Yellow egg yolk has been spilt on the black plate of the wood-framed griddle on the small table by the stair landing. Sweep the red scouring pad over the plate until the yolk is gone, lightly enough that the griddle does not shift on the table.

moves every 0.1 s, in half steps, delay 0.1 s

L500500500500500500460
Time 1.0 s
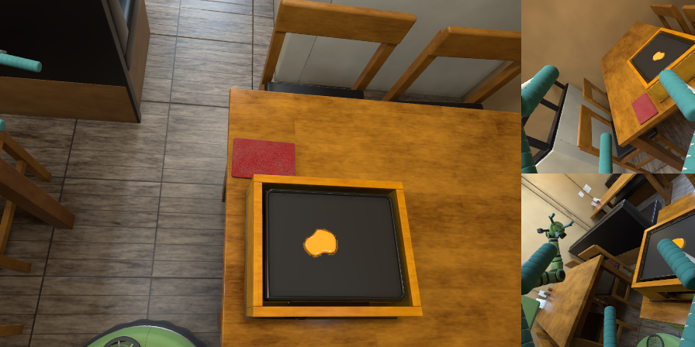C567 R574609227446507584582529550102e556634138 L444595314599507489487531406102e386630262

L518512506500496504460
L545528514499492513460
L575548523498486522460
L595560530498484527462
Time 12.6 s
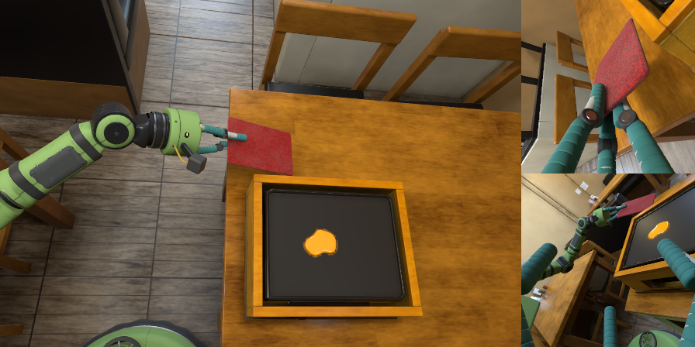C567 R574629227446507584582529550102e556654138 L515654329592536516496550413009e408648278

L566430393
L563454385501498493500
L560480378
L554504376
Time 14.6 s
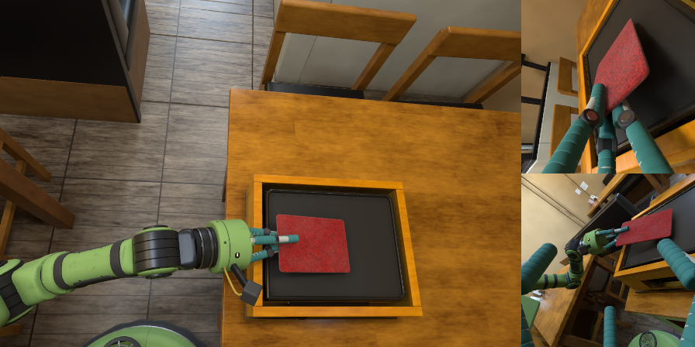C567 R574629227446507584582529550102e556654138 L536657282594530517499551414008e420667258

L497526499e488500496
L496516500
L494514500
L491510499
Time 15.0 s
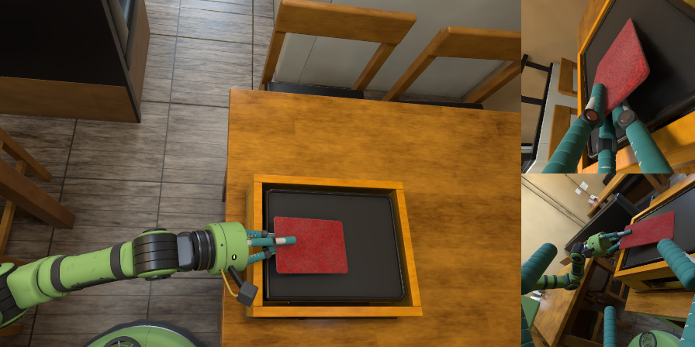C567 R574629227446507584582529550102e556654138 L536659282595527517501551414008e417667257

L489508500
L487508499
L487508501
L489506500
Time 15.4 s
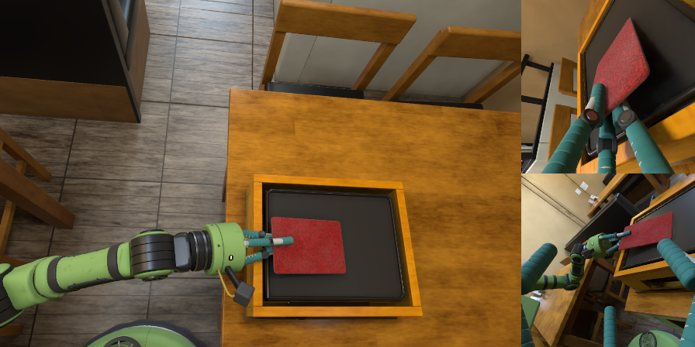C567 R574629227446507584582529550102e556654138 L534659282595527517501551414008e416667257

L489506500
L487506501
L487508501
L487508501
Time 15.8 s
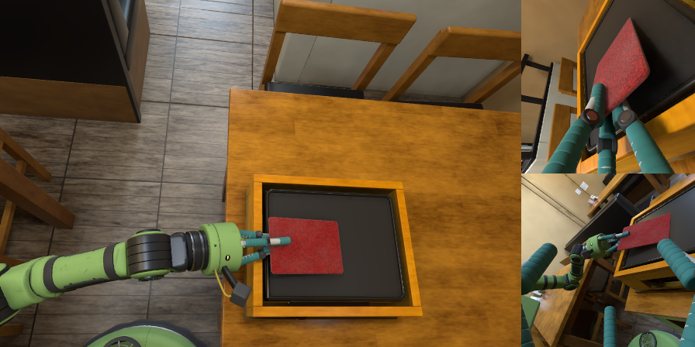C567 R574629227446507584582529550102e556654138 L533659282595527517500551414008e415666257

L487508501
L487508499
L487506499
L488508498
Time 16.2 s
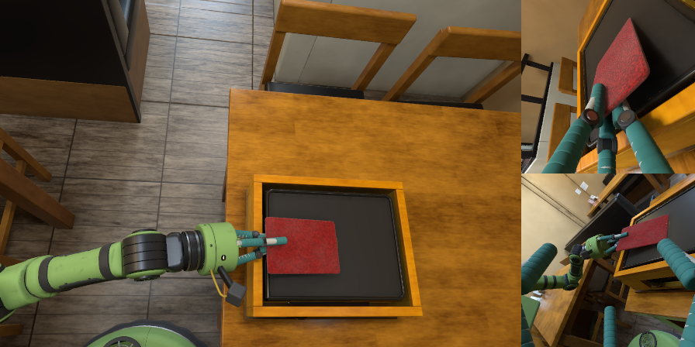C567 R574629227446507584582529550102e556654138 L532659282595527517501551414008e413666257

L489508500
L489508500
L487506501
L487508499
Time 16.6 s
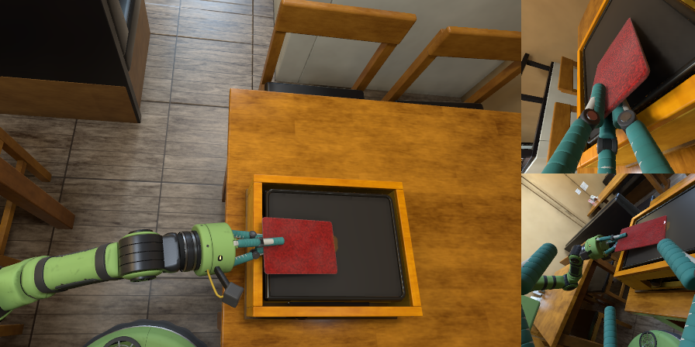C567 R574629227446507584582529550102e556654138 L530659281595527517501551414008e411666257

L487506499
L487508501
L487508501
L487508501
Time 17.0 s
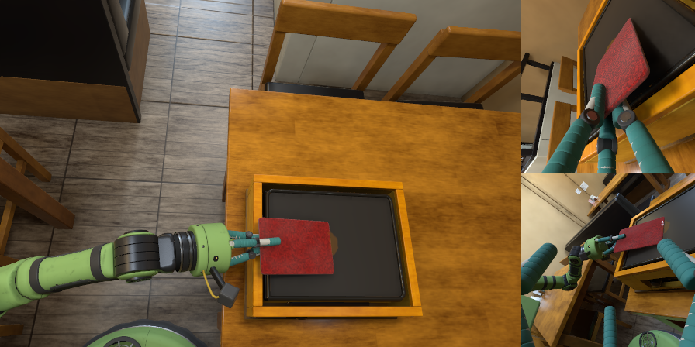C567 R574629227446507584582529550102e556654138 L529659281595527517501551414008e410665257

L487506501
L487506499
L488506498
L488506498
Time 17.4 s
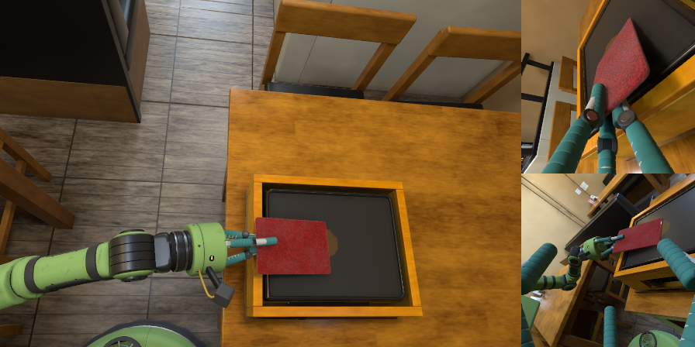C567 R574629227446507584582529550102e556654138 L527659281595528517500551414008e408665257

L489508500
L487508501
L487508501
L487508501
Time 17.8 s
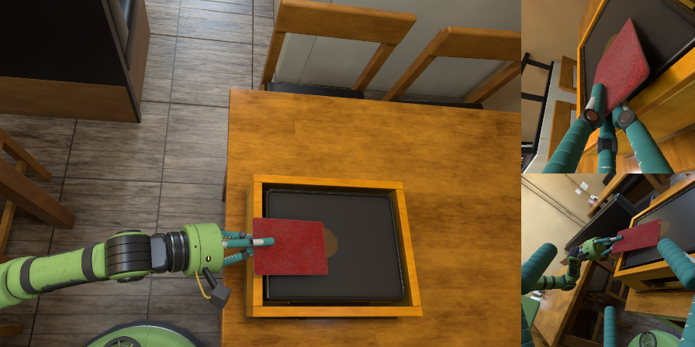C567 R574629227446507584582529550102e556654138 L526659281595527517501551414008e407665256

L487508501
L487506501
L487506499
L489508500
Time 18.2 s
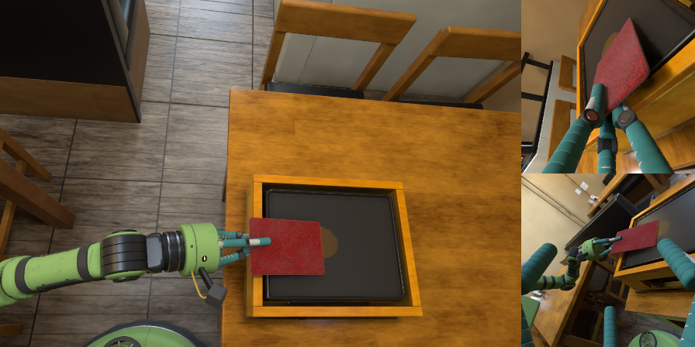C567 R574629227446507584582529550102e556654138 L524659281595528517500551414008e405664256

L488508498
L487508501
L487508499
L487508501
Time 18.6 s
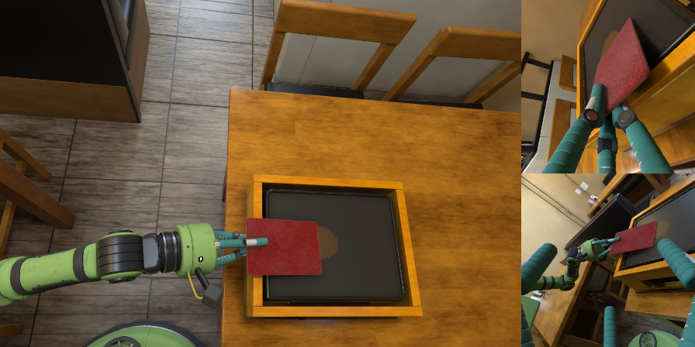C567 R574629227446507584582529550102e556654138 L523659281595528517500551414008e404664256

L487508499
L487506501
L489506500
hold
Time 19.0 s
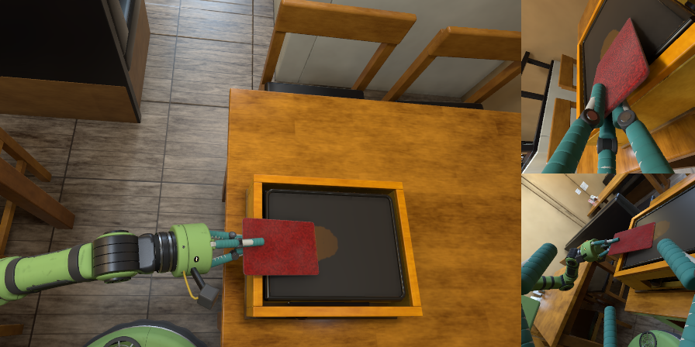C567 R574629227446507584582529550102e556654138 L521659281595527517500551414008e402663256

L494506500
hold
hold
hold
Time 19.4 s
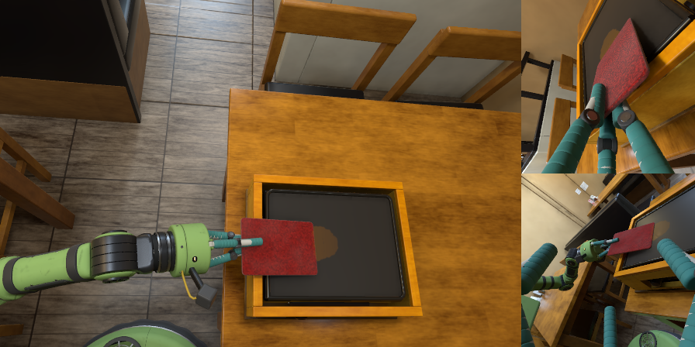C567 R574629227446507584582529550102e556654138 L521659281595527517500551414008e401663256

hold
hold
L496508500
hold
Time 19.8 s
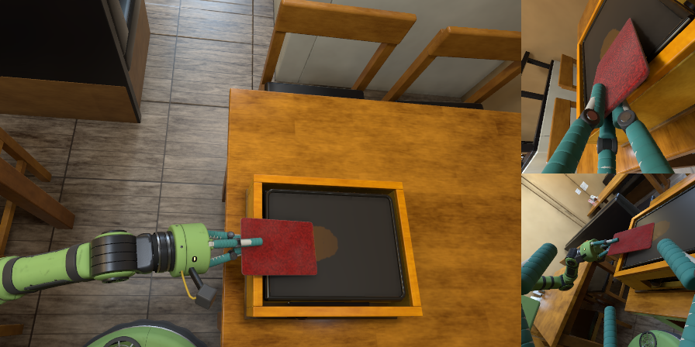C567 R574629227446507584582529550102e556654138 L521659281595527517500551414008e401663256

L494508500
hold
hold
L494506500
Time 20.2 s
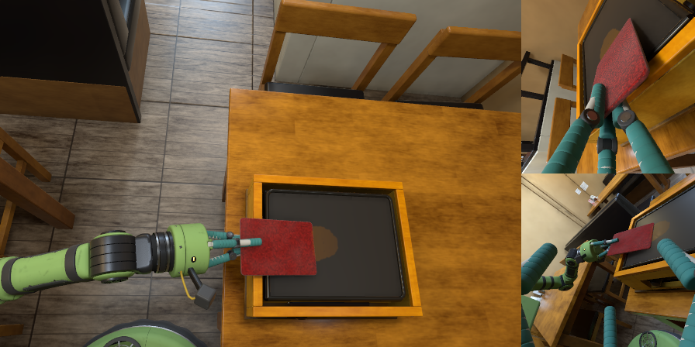C567 R574629227446507584582529550102e556654138 L520659281595527517501551414008e401663256

hold
L494506500
hold
L494508500
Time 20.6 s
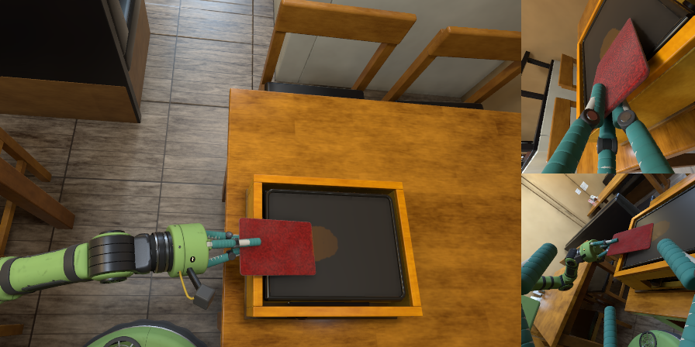C567 R574629227446507584582529550102e556654138 L520659281595527517500551414008e401663256

hold
L494508500
hold
L494506500
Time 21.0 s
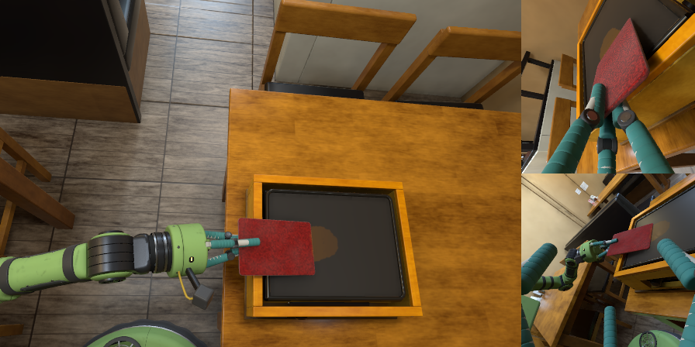C567 R574629227446507584582529550102e556654138 L520659281595527517501551414008e400663255

hold
L494506500
L494508500
hold
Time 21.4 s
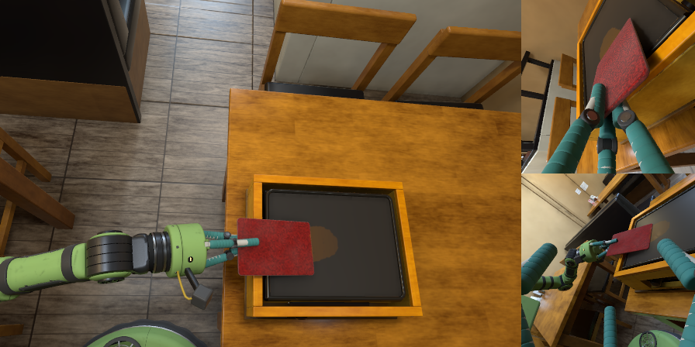C567 R574629227446507584582529550102e556654138 L519659281595527517500551414008e400662256

L494508502
L494506502
L494506500
L494506500e496494506
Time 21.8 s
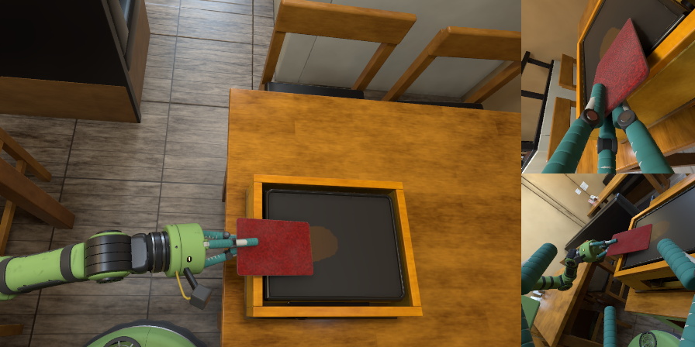C567 R574629227446507584582529550102e556654138 L519659281595527517500551414008e399662256

L494508500e496496506
L494508500e496496506
hold
L494506500
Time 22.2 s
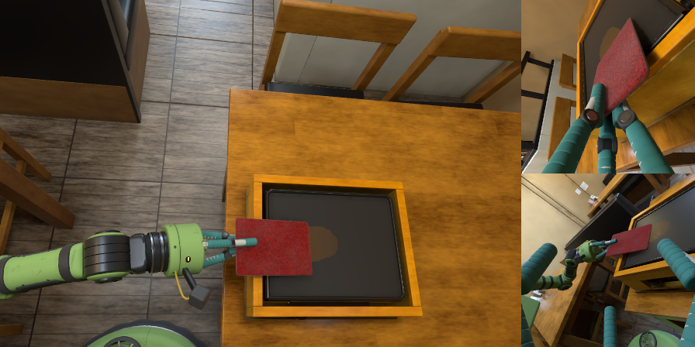C567 R574630227446507584582529550102e556654138 L518659281595527517500551414008e398662256

hold
L492506501
hold
hold
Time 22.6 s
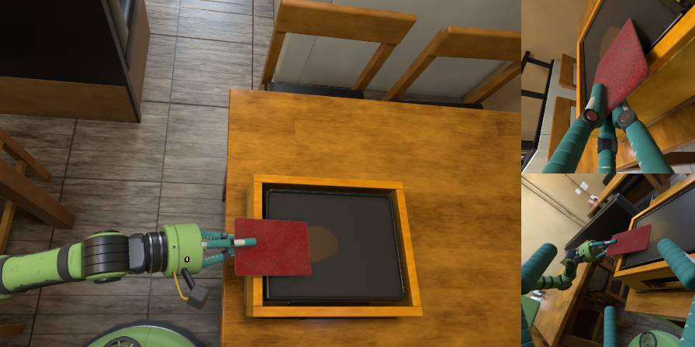C567 R574629227446507584582529550102e556654138 L518659281595527517500551414008e398661256

L494508502
hold
L494508502
L494506500
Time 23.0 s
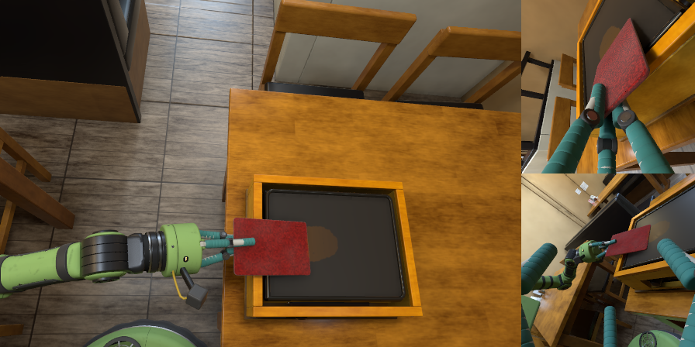C567 R574629227446507584582529550102e556654138 L518659281595527516500551414008e397661256

L494506500
L494506500
hold
L494506500
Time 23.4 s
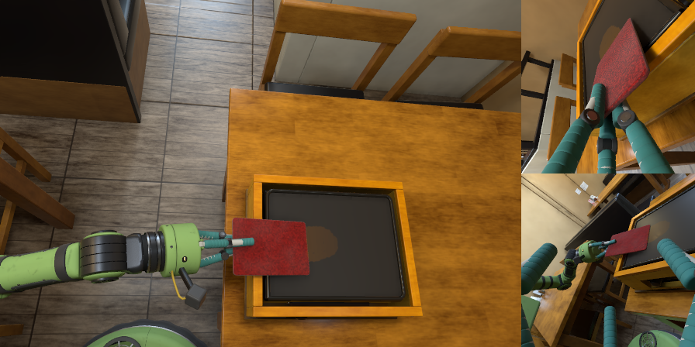C567 R574629227446507584582529550102e556654138 L517659281595527517500551414008e397661256

hold
L492508501
hold
hold
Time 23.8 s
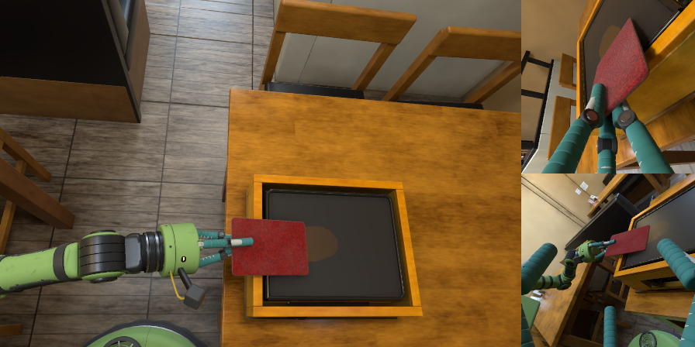C567 R574629227446507584582529550102e556654138 L517659281595527517500551414008e397661256

L494508502
hold
L494506500
L494506500
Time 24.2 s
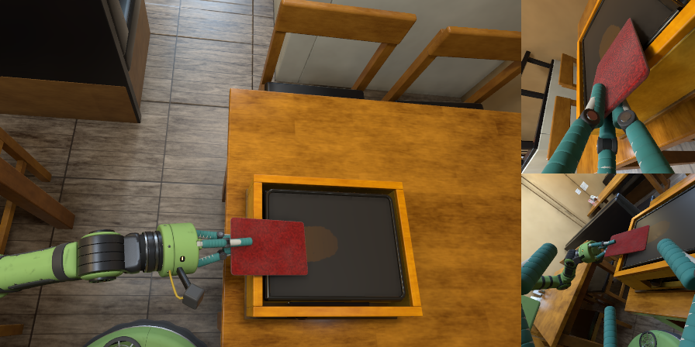C567 R574629227446507584582529550102e556654138 L516659281595527516500551414008e396661256

hold
L494508500
hold
hold
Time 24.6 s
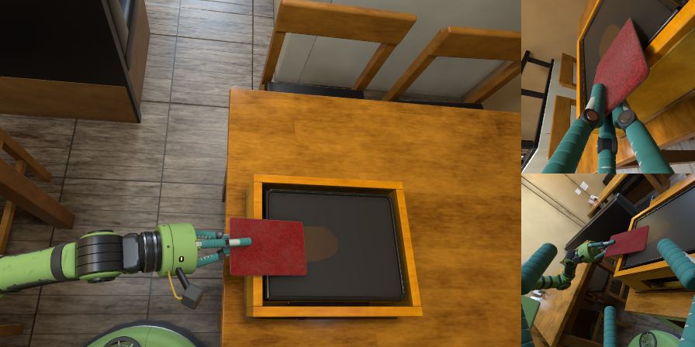C567 R574629227446507584582529550102e556654138 L516659281595527517500551414008e396660256

hold
hold
hold
L496506502
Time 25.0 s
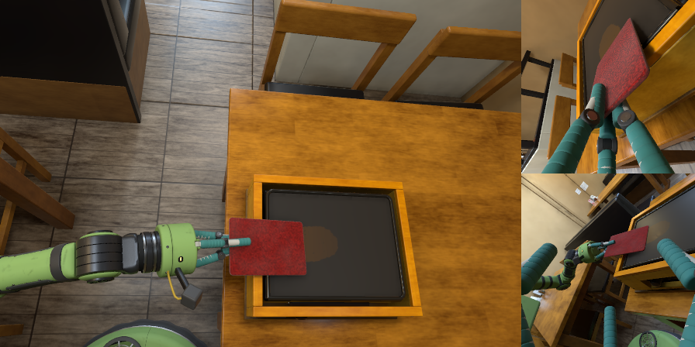C567 R574629227446507584582529550102e556654138 L516659281595527517500551414008e395660256

hold
L494506502
hold
hold
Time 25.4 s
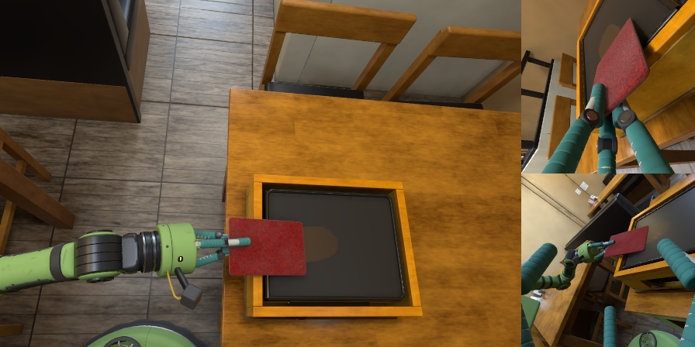C567 R574629227446507584582529550102e556654138 L515659281595527517500551414008e395660256

hold
L496508502
L494508502
hold
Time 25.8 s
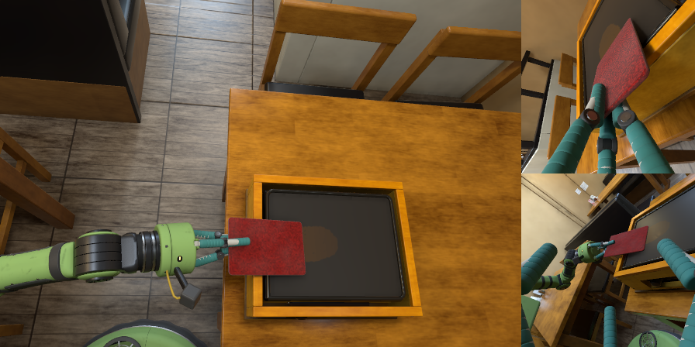C567 R574629227446507584582529550102e556654138 L515659281595527516500551414008e395660256

hold
hold
L494506500
hold
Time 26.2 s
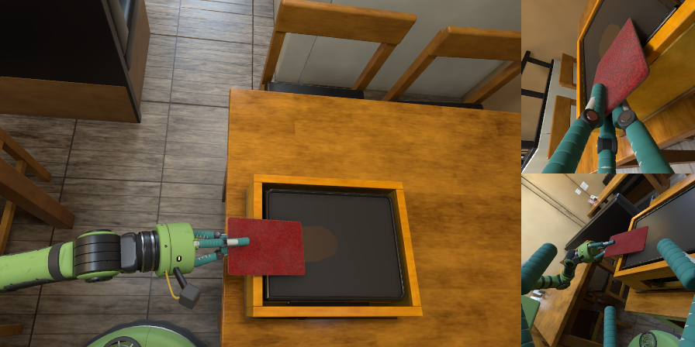C567 R574629227446507584582529550102e556654138 L515659281595527516500551414008e395660256

hold
hold
L496508502
L494508502
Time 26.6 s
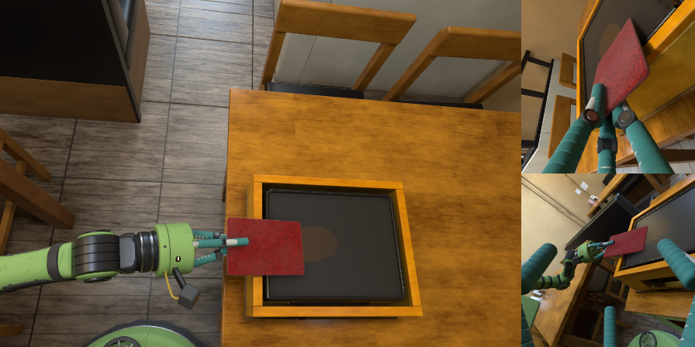C567 R574629227446507584582529550102e556654138 L515659281595527517500551414008e394660256

hold
hold
hold
hold
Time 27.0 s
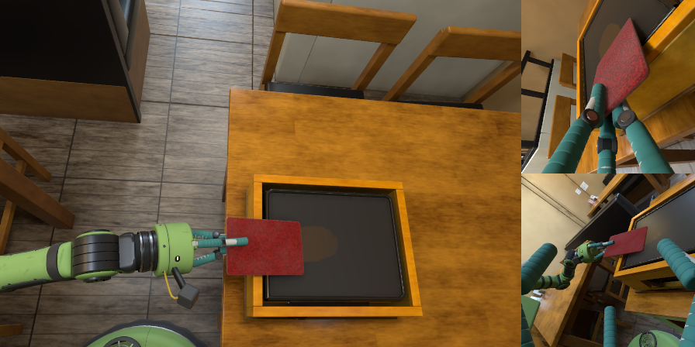C567 R574629227446507584582529550102e556654138 L514659281595527516500551414008e394660256

L494508500
hold
hold
hold
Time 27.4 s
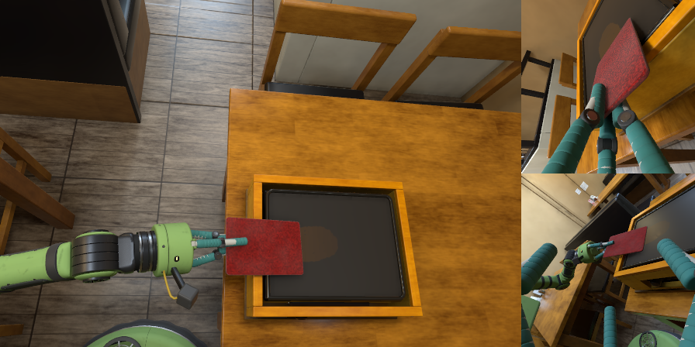C567 R574629227446507584582529550102e556654138 L514659281595527517500551414008e394659256

L494506502
hold
hold
L494508500
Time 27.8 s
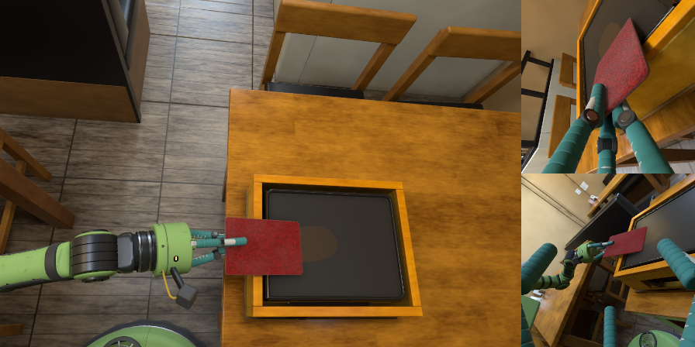C567 R574629227446507584582529550102e556654138 L514659281595527516500551414008e393659256

hold
hold
hold
hold
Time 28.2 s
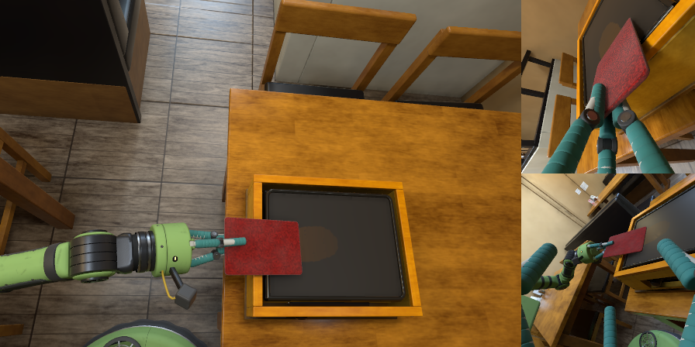C567 R574629227446507584582529550102e556654138 L514659281595527517501551414008e393659256

L494506502
hold
hold
hold
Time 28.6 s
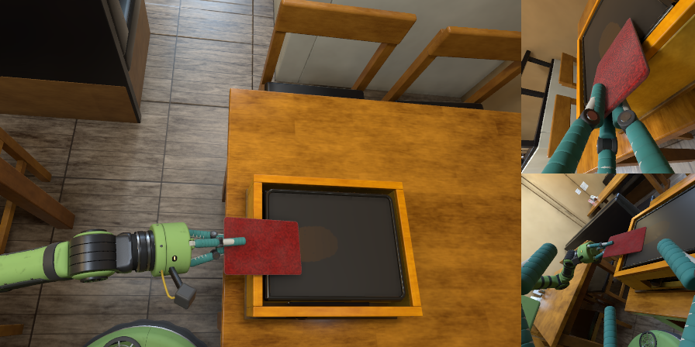C567 R574629227446507584582529550102e556654138 L513659281595527516500551414008e393659256

L494508500
hold
hold
hold
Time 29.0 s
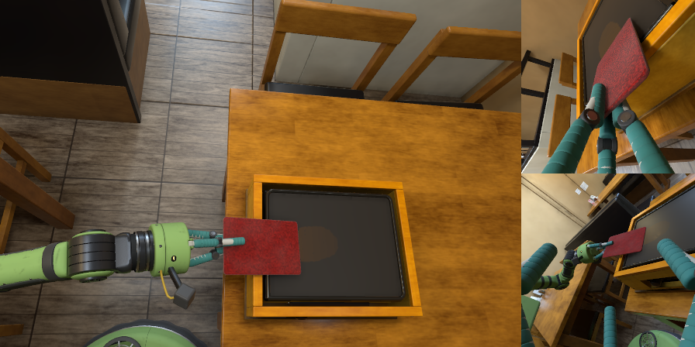C567 R574629227446507584582529550102e556654138 L513659281595527517500551414008e392659256

hold
L494506502
hold
L494508500
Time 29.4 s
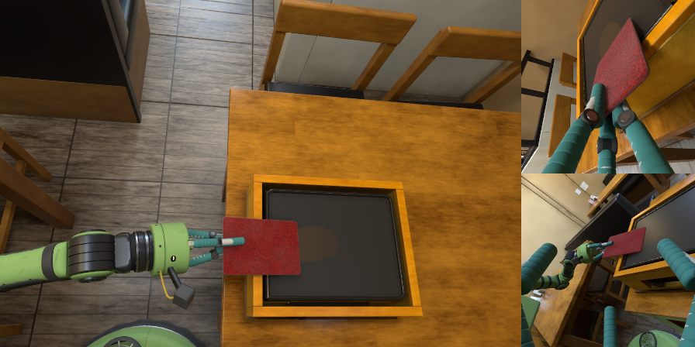C567 R574629227446507584582529550102e556654138 L513659281595527517500551414008e392659256

hold
hold
hold
L495482504
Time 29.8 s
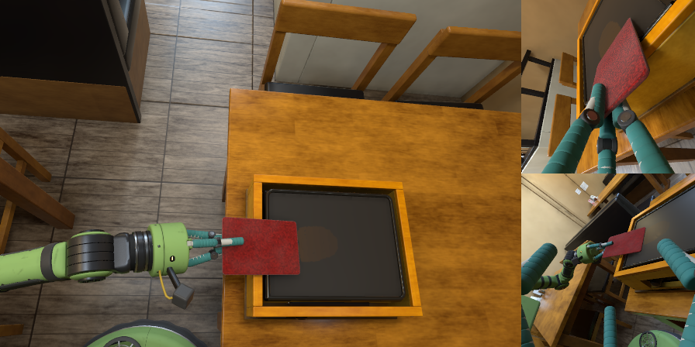C567 R574629227446507584582529550102e556654138 L513659281595527517501551414008e392659256

L497458514e515496520
L502448547501500508500e524488542
L510450582502502504500
L513464614502502504500
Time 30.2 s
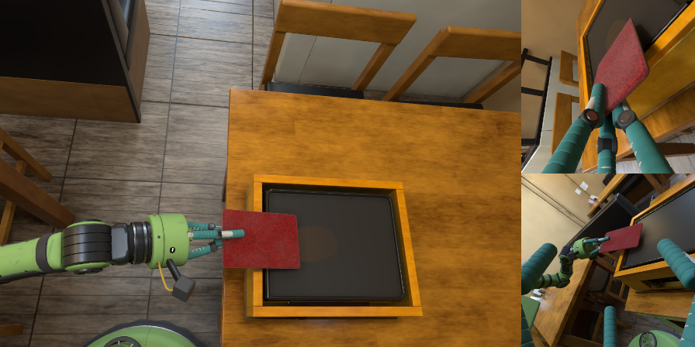C567 R574629227446507584582529550102e556654138 L513653287594531517498551414008e395657261

L513472631500502504500
L514478637
L512480638500502504500
L514486637500502504500
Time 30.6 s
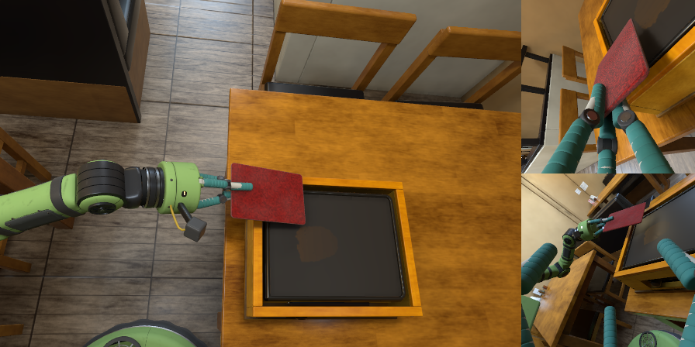C567 R574629227446507584582529550102e556654138 L515649308593533515496551414008e399647275

L514492637500502504500
L514502622500502504500
L514508602500502506500
L510510565
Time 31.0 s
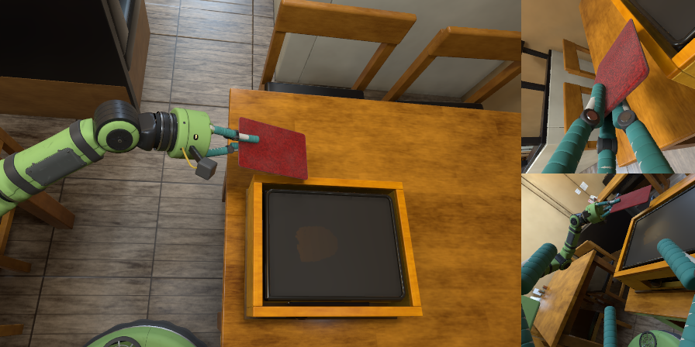C567 R574629228446507584582529550102e556654138 L518648330592536513493550414008e409643282

hold
hold
L500500500500500500500
hold
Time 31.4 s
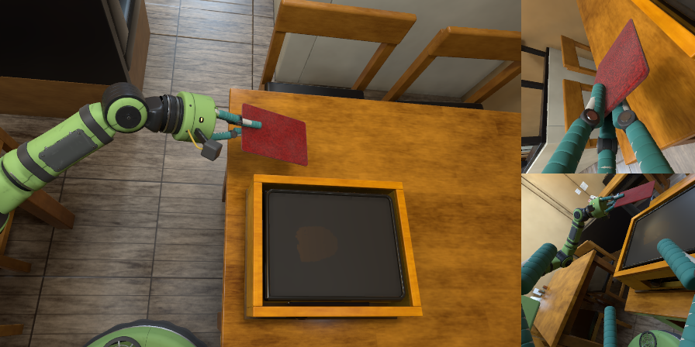C567 R574629227446507584582529550102e556654138 L518649334592537513492551414008e412643284

L502500499
hold
L503516512501502502500
L509542533500502504500
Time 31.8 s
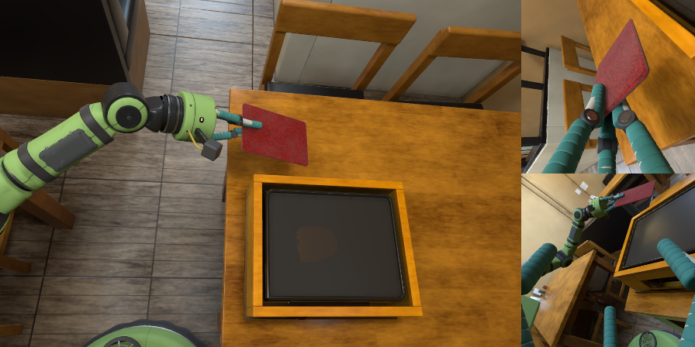C567 R574629227446507584582529550102e556654138 L519649334592537513491551414008e413643284

L514578538499504507500
L513608525499504509500
L509618507501504508500
L503610497
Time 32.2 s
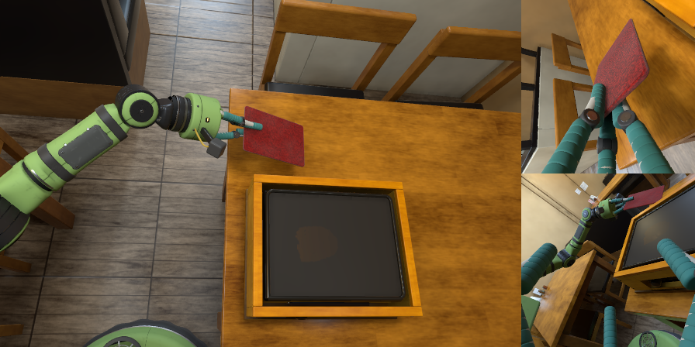C567 R574630228446507584582529550102e556654138 L521662339591541510488550414008e419645284

L500594496
L498576496
L499556498
L499534498
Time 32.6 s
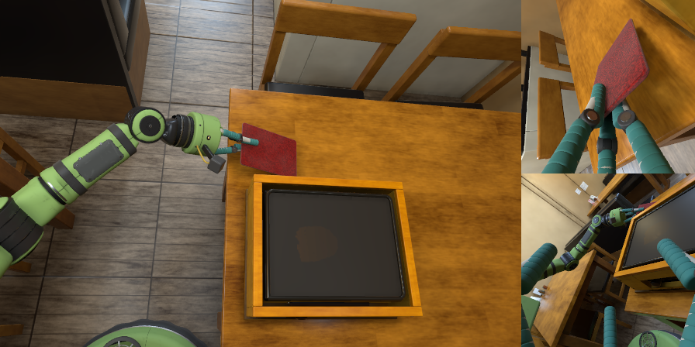C567 R574629227446507584582529550102e556654138 L521678338590542510486550415008e423650279

hold
hold
hold
L500500500498500501540
